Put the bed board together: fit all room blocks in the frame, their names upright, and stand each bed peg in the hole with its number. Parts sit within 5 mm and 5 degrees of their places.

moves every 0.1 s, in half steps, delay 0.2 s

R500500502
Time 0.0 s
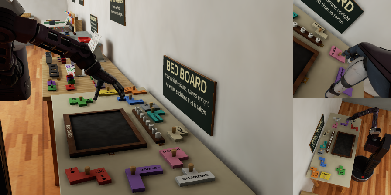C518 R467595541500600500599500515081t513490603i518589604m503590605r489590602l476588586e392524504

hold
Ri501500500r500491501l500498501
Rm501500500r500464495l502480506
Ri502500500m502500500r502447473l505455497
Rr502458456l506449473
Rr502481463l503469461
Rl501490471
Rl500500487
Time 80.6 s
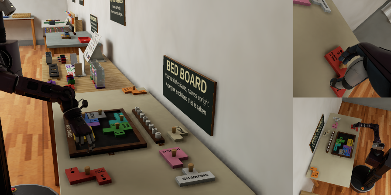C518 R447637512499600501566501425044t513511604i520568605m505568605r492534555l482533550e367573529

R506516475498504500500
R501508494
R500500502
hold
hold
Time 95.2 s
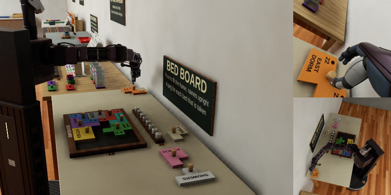C518 R481642761499600500502500600039t513513604i520565605m505565605r492534555l482533550e466580676

R498520498t500501500i500499500m500499500
Rt500506499i500498500m500497499
Rt500502500m500499500
Rt500508499i500496500m500496499r500500499
Rt500504501i498496501m498495501r500500498l500500499
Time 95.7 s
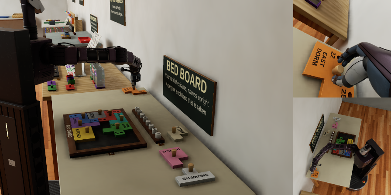C518 R482648759499600500502500600028t513519604i520560605m505560605r492534555l482533550e466582676

Rt500511500i499494500m498492498
Rt501512499i499491498m499491497l500500499
R496498499t502515497i499490497m499491496
Rt502517496i499491497m500491496
Rt502519494i499491497m500491496
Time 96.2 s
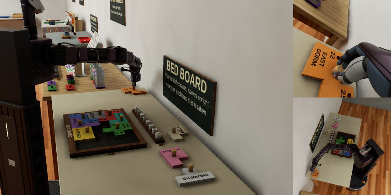C518 R482648759499600500502500600013t513528605i519553605m503553604r492534553l482533549e466582676

Rt501520494i499491497
Rt500520493
hold
hold
R498482500
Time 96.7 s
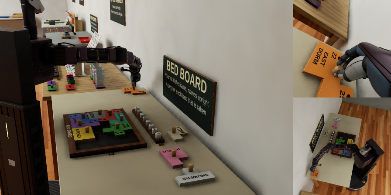C518 R481648759499600499502501600011t513529605i519552605m502553604r492534553l482533549e466582676

R498462500
R496440499
R493428496
R478436487500492498500
R459454472500484500500
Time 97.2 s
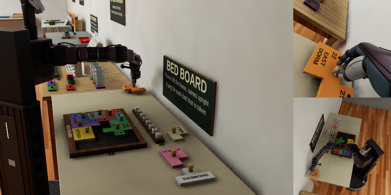C518 R481639759499600500502500600011t513529605i519552605m502553604r492534553l482533549e467576674

R432474454500474500500e515478450
R413488442500466500500e515482442
R400496433500460500500e513492439
R399498430498458500500e510496445
R397500430498458502500e507498450
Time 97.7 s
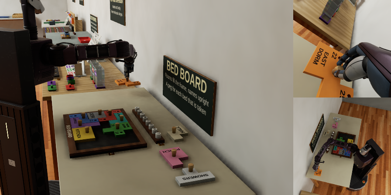C518 R466631749500600500481500598011t513529605i519552605m502553604r492534553l482533549e471571661

R394500432500458502500
R396500432500458502500
R398498432500458500500
R404500436498460502500
R414500444498464502500
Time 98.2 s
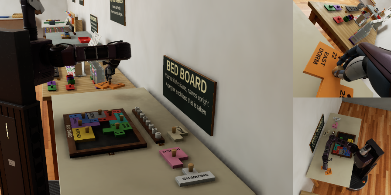C518 R440631731500600500446500584011t513529605i519552605m502553604r492534553l482533549e472571650

R435500459500474502500e501494494
R457500472500484500500e501494496
R476500487498492500500
hold
R498498500500498502500
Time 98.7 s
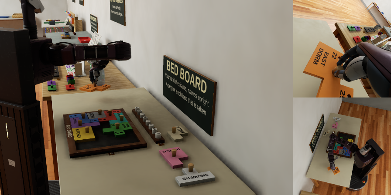C518 R423631719501600500428501569011t513529605i519552605m502553604r492534553l482533549e472571649

hold
hold
hold
B498496494
B494489484
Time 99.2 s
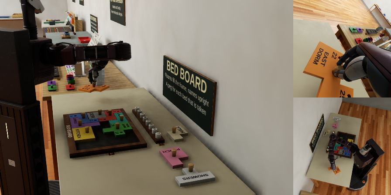C518 R423631719500600499427500568011t513529605i519552605m502553604r492534553l482533549e472571649

B488482471
B484475460
B480468450
B476463442
B472459436
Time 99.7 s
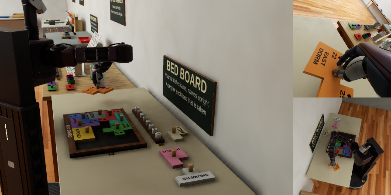C518 R434631703500600499434501575011t513529605i519552605m502553604r492534553l482533549e477571623

B470455429
B468453424
B467452422
B467452423
B467453424
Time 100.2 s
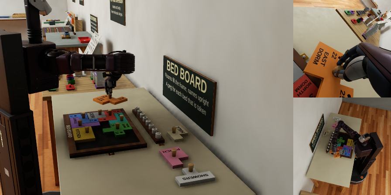C518 R457631653499600499456500590011t513529605i519552605m502553604r492534553l482533549e477571564

B469455428
B472458432
B475462439
B479467448
B482472456
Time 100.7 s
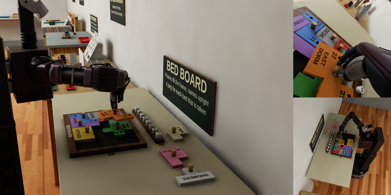C518 R466631597499600500482500598011t513529605i519552605m502553604r492534553l482533549e462571507

B487479467
B491487479
B496494490
R501500506
hold
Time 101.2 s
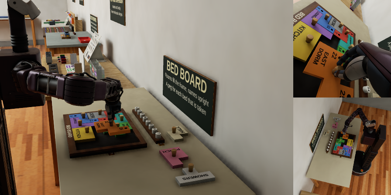C518 R464631570499600500495500600011t513529605i519552605m502553604r492534553l482533549e451571485

hold
hold
hold
hold
hold
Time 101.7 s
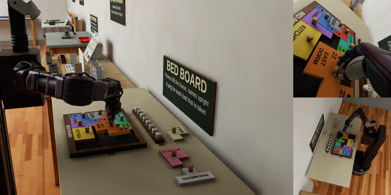C518 R464631570499600500495500600011t513529605i519552605m502553604r492534553l482533549e451571485

R498514508
R498530510500500502500
R498540508
R499538506
R498522502
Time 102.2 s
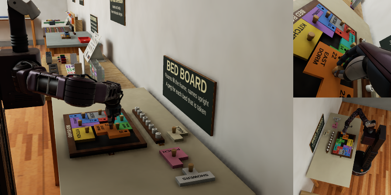C518 R464636571498600499495501600011t513529605i519552605m502553604r492534553l482533549e452573487

R498506502
hold
hold
R498500502498500502500
R498502502495500503500
R500506502495500503500
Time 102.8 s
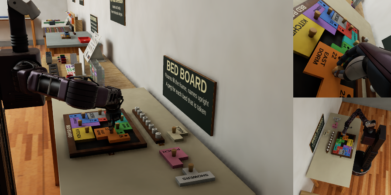C518 R464639571498600499495501600011t513529605i519552605m502553604r492534553l482533549e453575488

R500508502
R498510502
R498508502
R498508502
R500508502
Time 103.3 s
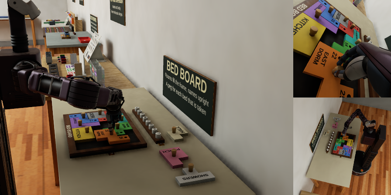C518 R464642571496600497495503600011t513529605i519552605m502553604r492534553l482533549e454575489

R500510502
R500510502
R498508502
R498506502
hold
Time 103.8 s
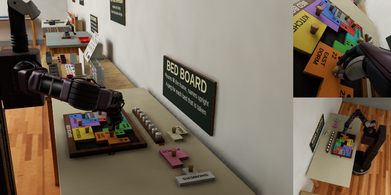C518 R464644571496600497495503600011t513529605i519552605m502553604r492534553l482533549e454577490

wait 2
R500500502t500510497i499495499m501495498
Rt500499500i500499500m500499500
Rt500498500i500502500m500502500
Rt500496500i500504500m499504500
Rt500487499i500511500m500512500r500500501
Rt500481499i500517500m501517501l500500501
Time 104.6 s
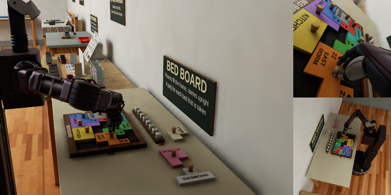C518 R464645571496600497495503600015t513527606i519554605m502554604r492534553l482533549e455577490

Rt500486499i501510500m503511501r500500501
Rt500494499m503503500r500500501
Rm502498500
hold
R498490500m501499500
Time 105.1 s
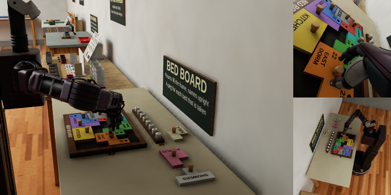C518 R464645571496600497495503600046t513510604i520568605m504569605r492534555l482533549e455577490

R498472500502500498500
R503462495503506497500
R515462487503514495500
R532470474503526497500
R546482461500538498500e470488469
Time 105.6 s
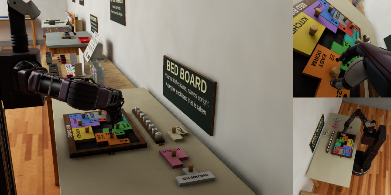C518 R465639570498600498498501600045t513511604i520568605m505567605r492534555l482533550e452575486

R555492453500546500500
R560498450500550500500
R563500448500552500500
R565500447500552500500
R565500449500552500500
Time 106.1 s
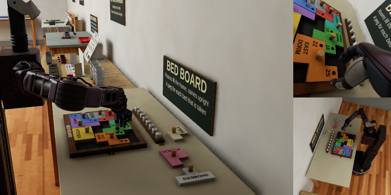C518 R481636558499600500539500592045t513511604i520568605m505567605r492534555l482533550e444574479

R563498448498550498500
R565498447498552498500
R563500448498552500500
R563500448500552500500
R562498450500550500500
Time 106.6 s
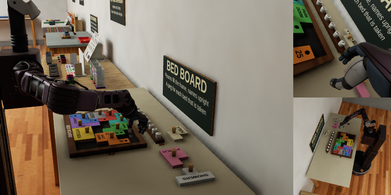C518 R496636545499600501574500567045t513511604i520568605m505567605r492534555l482533550e442575477

R565498449498552500500e512494509
R565498449498552500500e515494516
R565498449498552498500e517494516
R563500448498552498500
R563498448500552500500
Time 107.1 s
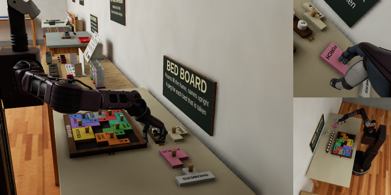C518 R514636531499600501597501526045t513511604i520568605m505567605r492534555l482533550e445574479

R563500448500550500500
R563500448498550500500
R563500448498552500500
R560502452498550500500
R555506457498544500500
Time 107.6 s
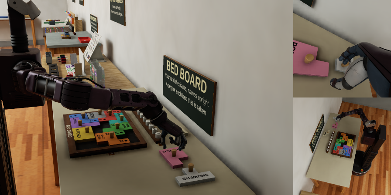C518 R531636516499600501598501479045t513511604i520568605m505567605r492534555l482533550e453575487

R542510466498536498500
R528518477498524498500
R515518489498512500500
R505508497500504500500
hold
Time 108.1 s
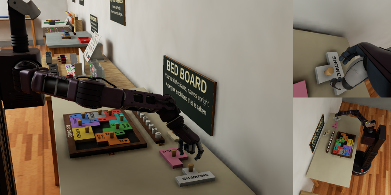C518 R542640506500600501586501449045t513511604i520568605m505567605r492534555l482533550e460578497

R496498501
hold
R497506505t500505500i500495500m500495500
R495520511
R497530514i500495500m500495500e506510511
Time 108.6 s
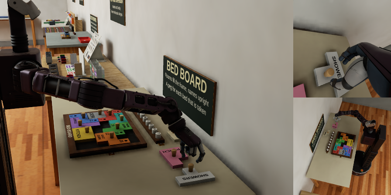C518 R543640506500600501586501448044t513511604i520568605m505567605r492534555l482533550e460578498

R498534510t499504500i500496500m500496500e507510514
R497524505t499504500i500496500
R496512501
Rt500504500i500498500m500498500
Rt500501500m500499500
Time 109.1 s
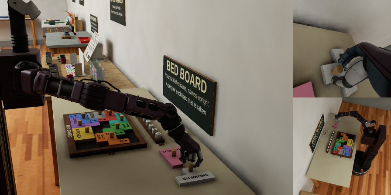C518 R543648508500600501586501448030t512518604i520560605m505560605r492534555l482533550e461581500

Rt501507498i500496499m500496499
Rt500510501i499496501m498495501
Rt501511499i499492498m498491497
Rt501512499i499491498m499491496
Rt502516496i499490497m500491496
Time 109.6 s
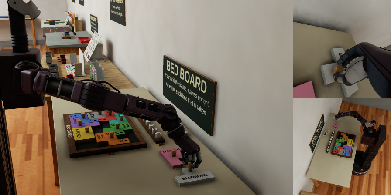C518 R543648508500600501586501448015t513527605i519555605m504554605r492534555l482533550e461581500

Rt501517496i498491497m500491496
Rt501519494
Rt501520493
Rt500520493i499490496
hold
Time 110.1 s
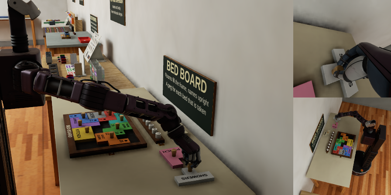C518 R542648508500600501586501448012t513529605i518553605m502553604r492534555l482533550e461581500

hold
R498480502
R498458502
R498438502
R494430507500498500500
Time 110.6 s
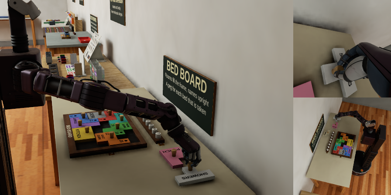C518 R543642508500600501586501448012t512529605i518553604m502553604r492534555l482533550e460579499

R481438520500488500500
R466456535498476500500
R448476552500464500500
R434490565500456500500e468488458
R426496574500450500500e468492460
